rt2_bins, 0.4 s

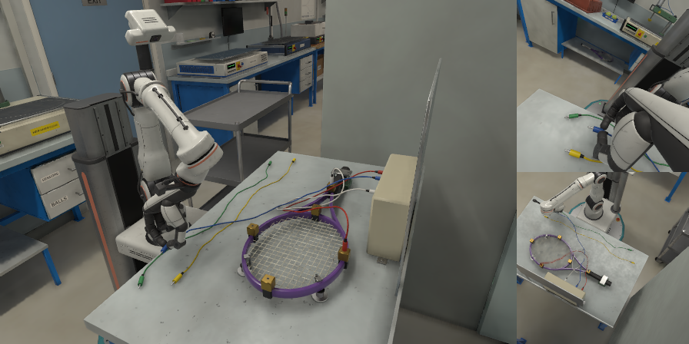R 307 -244 61, 12 -17 -98, -99 9 -13, 0, tips 24 52 154, 26 78 157, 9 64 89, -14 60 79, -31 60 72. Base. Camera 870 -755 619, -43 79 -44, 89 46 -5

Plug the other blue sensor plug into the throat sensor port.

0 143 188 153 169 101 91 255 129 131 127 129 125 126 128 128 128 128 128 128 128 128 128 128 128 128
